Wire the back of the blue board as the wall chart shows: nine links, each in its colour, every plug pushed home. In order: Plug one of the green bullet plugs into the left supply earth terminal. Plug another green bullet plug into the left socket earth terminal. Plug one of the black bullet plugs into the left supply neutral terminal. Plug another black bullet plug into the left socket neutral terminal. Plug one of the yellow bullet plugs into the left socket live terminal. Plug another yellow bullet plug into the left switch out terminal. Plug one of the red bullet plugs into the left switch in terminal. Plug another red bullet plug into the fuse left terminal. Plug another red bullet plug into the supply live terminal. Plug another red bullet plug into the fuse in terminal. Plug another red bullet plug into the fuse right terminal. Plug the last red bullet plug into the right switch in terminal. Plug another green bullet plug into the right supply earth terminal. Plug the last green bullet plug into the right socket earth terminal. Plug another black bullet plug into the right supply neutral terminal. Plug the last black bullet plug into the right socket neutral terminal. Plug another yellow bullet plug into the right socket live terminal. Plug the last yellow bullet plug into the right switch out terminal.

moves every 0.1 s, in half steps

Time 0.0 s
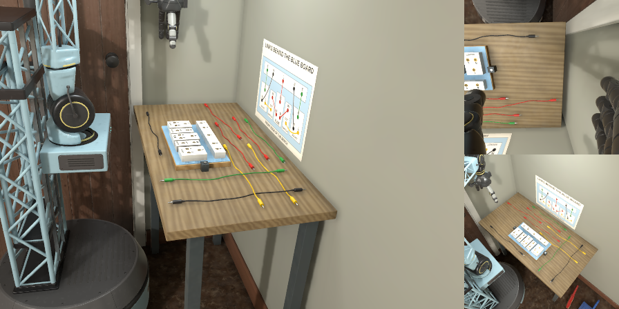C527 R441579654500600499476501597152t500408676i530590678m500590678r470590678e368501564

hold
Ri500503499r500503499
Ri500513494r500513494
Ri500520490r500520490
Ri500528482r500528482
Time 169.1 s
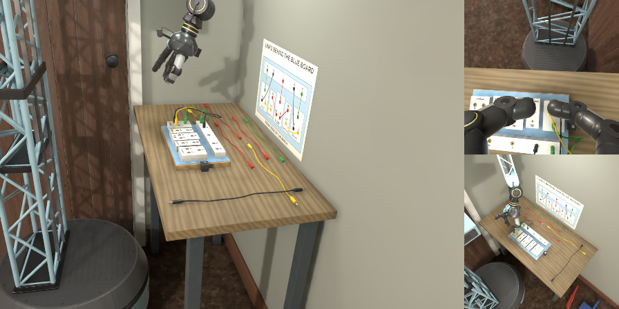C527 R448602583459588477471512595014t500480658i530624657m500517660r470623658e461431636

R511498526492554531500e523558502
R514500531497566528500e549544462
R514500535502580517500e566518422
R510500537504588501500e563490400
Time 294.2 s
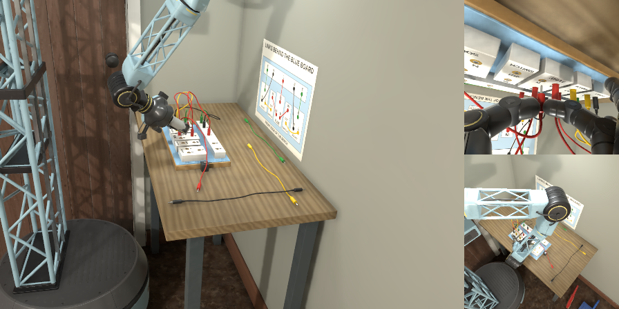C527 R462636561551564557424503565003t500486659i530594676m500512661r470603673e486492515

hold
hold
hold
hold
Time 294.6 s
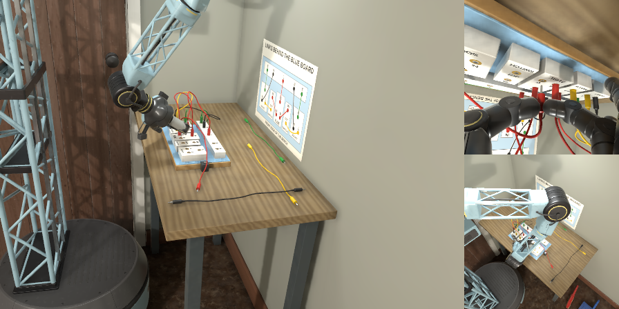C527 R462636561551564557424503565003t500486659i530594676m500512661r470603673e486492515

hold
hold
hold
hold
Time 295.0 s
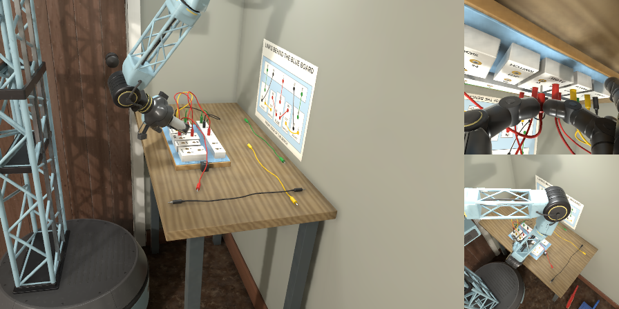C527 R462636561551564557424503565003t500486659i530594676m500512661r470603673e486492515

hold
hold
hold
hold
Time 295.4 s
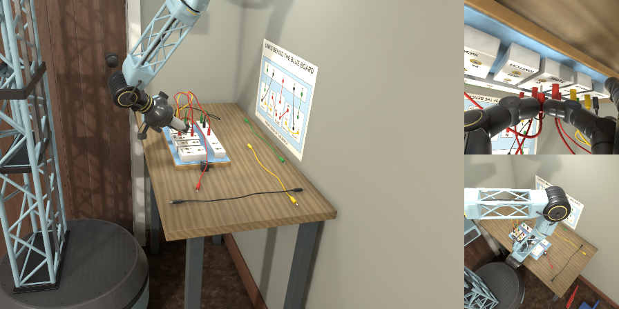C527 R462636561551564557424503565003t500486659i530594676m500512661r470603673e486492515

hold
hold
R500500500500500503500
R500504500500504510500
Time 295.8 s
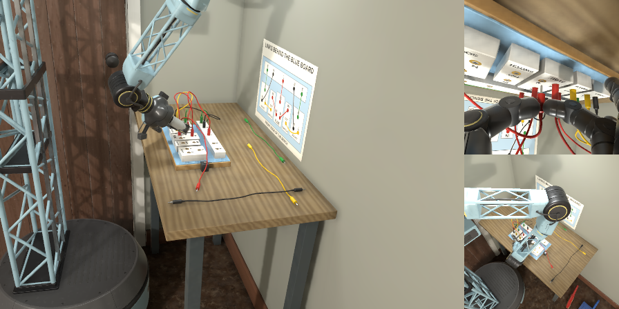C527 R462637561550565557424502565003t500486659i530594676m500512661r470603673e486492515

R501504498499508514500
hold
hold
R499502502499500502500
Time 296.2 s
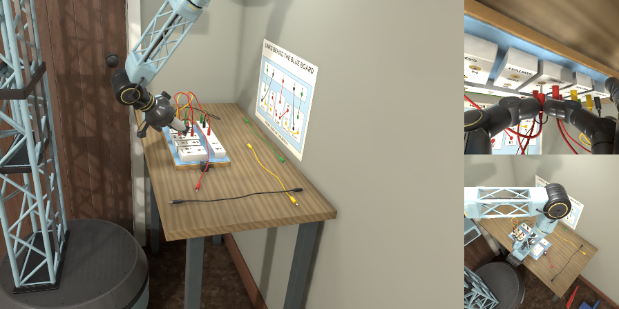C527 R462637560549568555426498567003t500486659i530594676m500512661r470603673e486490516

R500506500
R502510501
R500510500
R499508502
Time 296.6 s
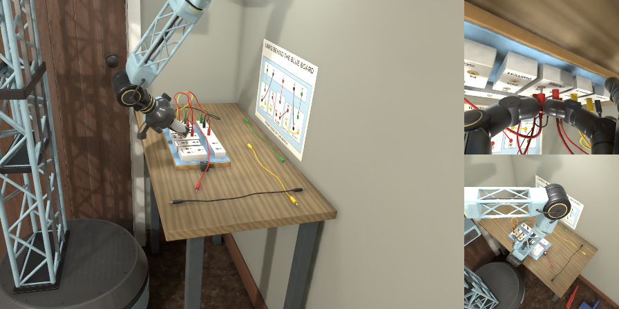C527 R462639561548568555426498567003t500486659i530594676m500512661r470603673e486491517

R500508500
R500510500
R500510500
hold
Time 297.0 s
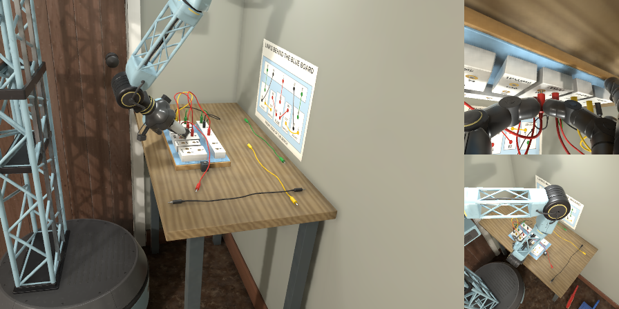C527 R462640561548568555426498567003t500486659i530594676m500512661r470603673e486492517

hold
hold
hold
hold
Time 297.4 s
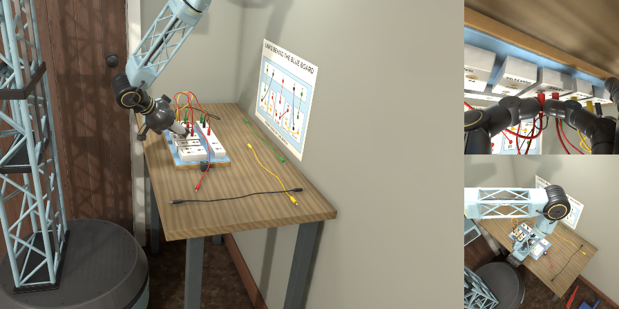C527 R462640561548568555426498567003t500486659i530594676m500512661r470603673e486492517

hold
R500502500t500510493m500483489r500503498
Rt500502499m500495498r500501500
Rt500499500m500501500
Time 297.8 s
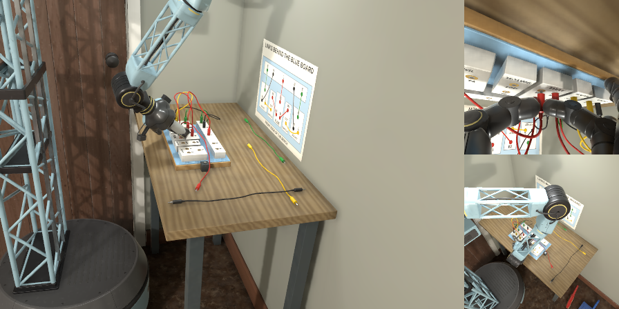C527 R462640561548568555426498567003t500485659i530594676m500512661r470603673e486492517

R502500501499500502500
R503492502487500510500t500499500m500502500
R504484505474498521500t500498500m500502500e531422568
R504478508466498529500t500496500i500510495m500504500r500507496
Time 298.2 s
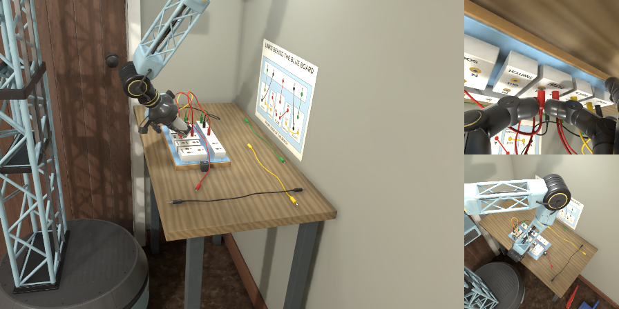C527 R463639561543576549426498567005t500485659i530594676m500513661r470604673e489485524

R502476507464500531500t500495499i500518490m500505499r500512491
R500482503476500522500i500520489r500512491
Ri500515490m500502499r500511491
Rt500499500i500512492r500511492
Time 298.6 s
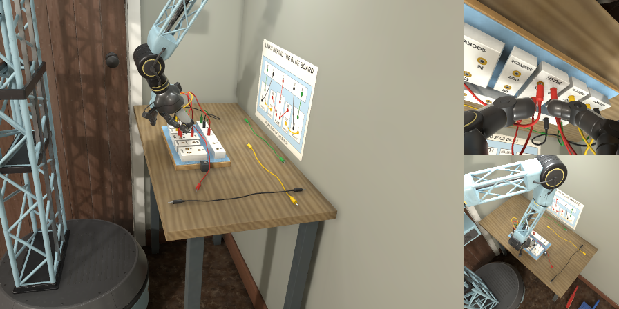C527 R462636561530589535426499567014t500480658i530614665m500518660r470616664e494471540

Ri500510492
R500500503t500503500i500508494m500498500r500506495
Rt500505500m500495500
R500500500498500499500t500505500m500495500
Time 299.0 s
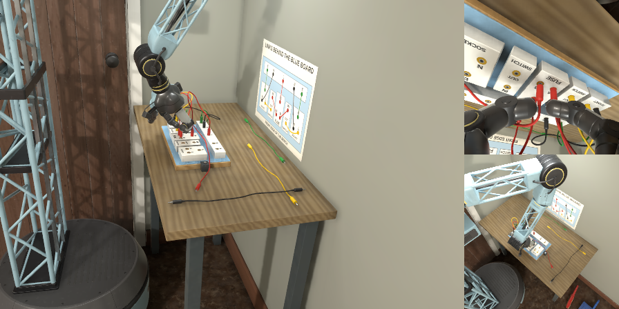C527 R462636561530589535426499567009t500483658i530623659m500515660r470624657e494471541

R500500497t500504500m500495500
Rt500504500m500495500
Rm500495500
R500502500t500504500m500495500
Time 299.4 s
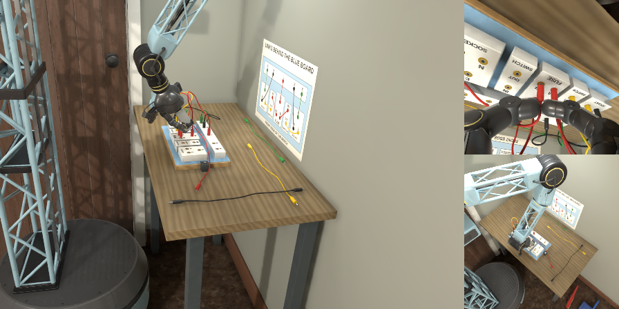C527 R462636561530589535426499567000t500487658i530624658m500509660r470625657e494471541

R500506500t500504500
R500510500t500501500m500497500
R500512500t500503498i500500499m500494497r500499501
R500514500t500505496i500498502m500489494r500494505
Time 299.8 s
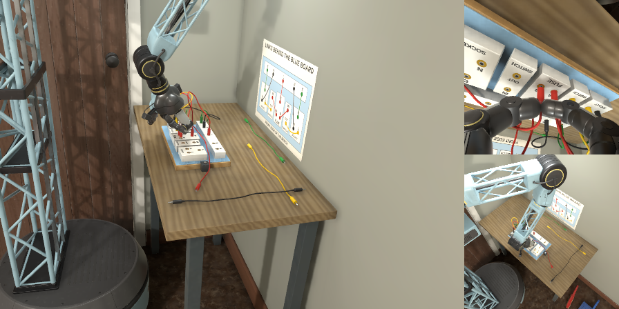C527 R462637561530589535425500567000t500487658i530622659m500509660r470624657e494472541

R500518500t500503498i500497503m500493497r500493506
R500520500r500493506
Rt500504498m500493497
hold
R502512501
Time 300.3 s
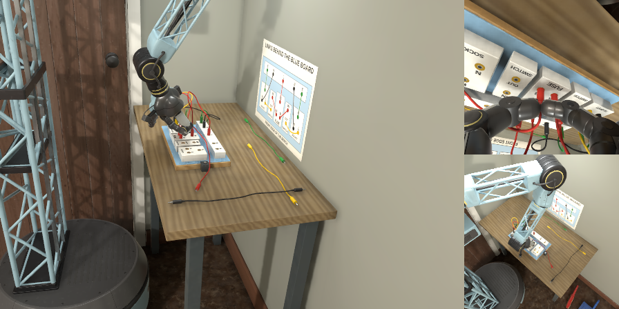C527 R462639561531589535426500567000t500486657i530620661m500509660r470617663e494474541

hold
R502510501t500503500m500495499
R502506501t500501500m500498500
R498498499t500499500m500500501
R492482491m500501500
R480464477t500498500
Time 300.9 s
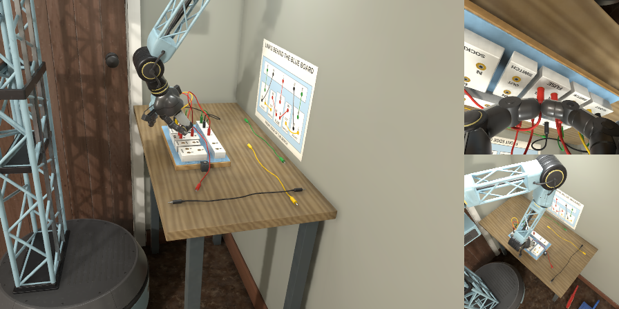C527 R462637560530589534426499567000t500486657i530620661m500509660r470617664e494472541

R459446454t500495500i500502498m500506500r500504497e491458456
R448436433498500503500t500494500i500503497m500508500r500506495e483450442
R462444417490500517500i500504496r500506495
R489460414479500532500t500498500
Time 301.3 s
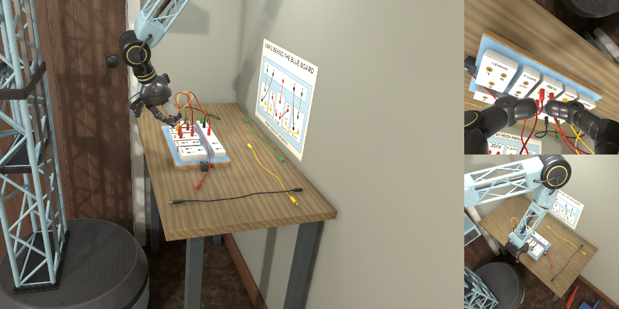C527 R453626549528590533426499567010t500482657i530622660m500514660r470621660e491460533

R516480432474500538500r500504496
R530494453471500538500i500501499r500503497e497428570
R534502461472500537500t500500501e499446564
R535504466475498534500r500504496e494462528
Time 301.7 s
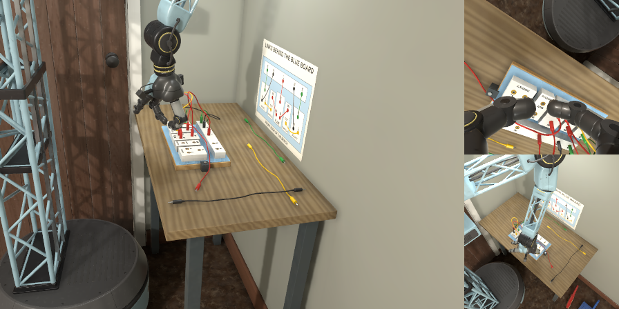C527 R457623534500599513427491568013t500480657i530624657m500517660r470621660e490445544

R532506471476496529500e489474484
R531506468477494528500e485482444
R534508465480488527500e481496416
R539510462482482524500e482510417
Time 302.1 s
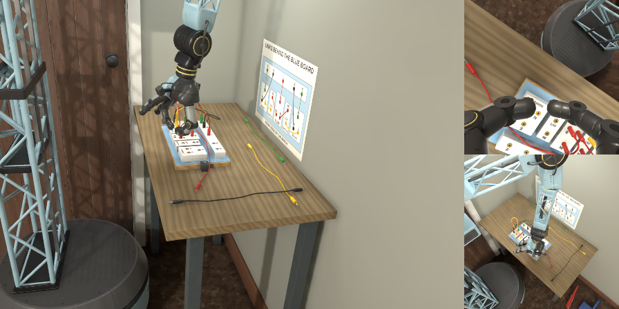C527 R462624528482598499426487566014t500480658i530624657m500517660r470622660e487441533

R544512455481474526500e497528458
R558522436473456530500
R566534425463442530500e537580570
R564546428453444522500e543602602
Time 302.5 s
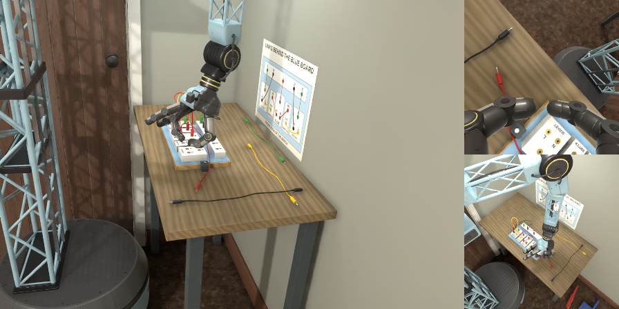C527 R472628515467591476414481547014t500480658i530624657m500517660r470622660e489451532

R556554435445452514500e537620603
R546568449452460504500e526628595
R535584464466468499500
R518576479481480498500
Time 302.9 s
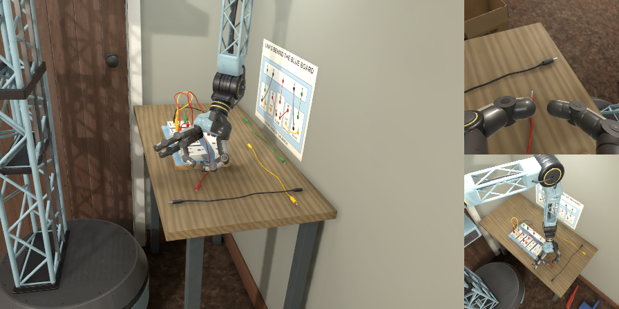C527 R484643500474573436404484521014t500480658i530624657m500517660r470622660e495477549

R508552493491492498500
R501530498
R500512500498498499500
hold
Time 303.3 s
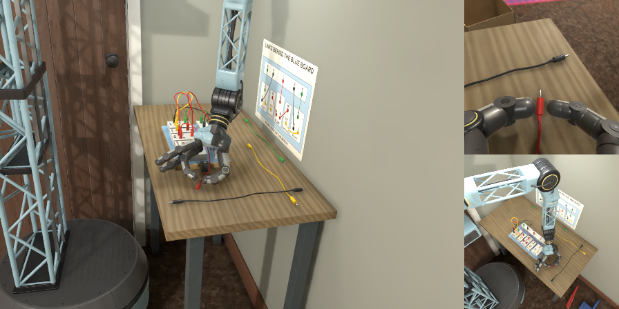C527 R485651499476570433403485519014t500480658i530624657m500517660r470622660e495486553

hold
hold
R500504500
R499508502
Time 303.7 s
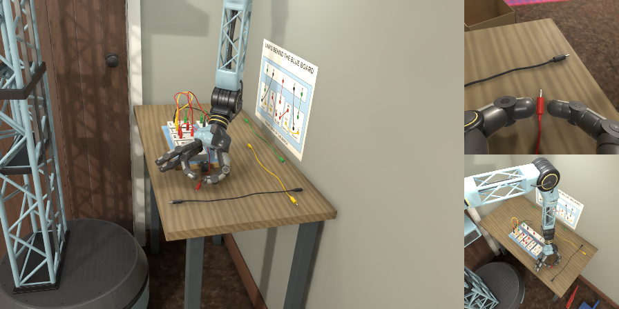C527 R485651499477570432403485518014t500480658i530624657m500517660r470622660e495487554

R498510503
R498510503
R499510502
R499512502
